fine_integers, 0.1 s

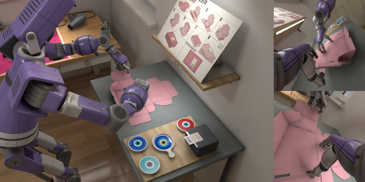R 572 -20 815, 2 1 -100, 57 82 2, 96, tips 14 -9 123, 21 103 125, 4 108 125, -12 103 122. L 554 173 887, 22 -18 -96, -35 90 -25, 37, tips 15 -10 111, 15 -81 112, 6 -43 75, -10 -40 66. Base. Camera 45 -1029 1891, 33 67 -66, 90 -45 0
57237,-2034,81502,9325,29775,225,9600,1439,-886,12333,2081,10310,12509,363,10764,12473,-1233,10298,12169,55438,17333,88713,-5675,28802,-3225,3669,1456,-1046,11116,1502,-8106,11205,638,-4323,7469,-981,-4049,6626,0,0,0

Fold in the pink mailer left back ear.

56801,-2118,79717,9436,29939,-30,9600,2155,-561,12433,2060,10220,12507,283,11205,12484,-1226,10295,12162,59760,18491,87498,-4828,28979,-2448,3480,1498,-1279,11072,1505,-8102,11219,639,-4325,7480,-979,-4050,6636,-16,18,-4
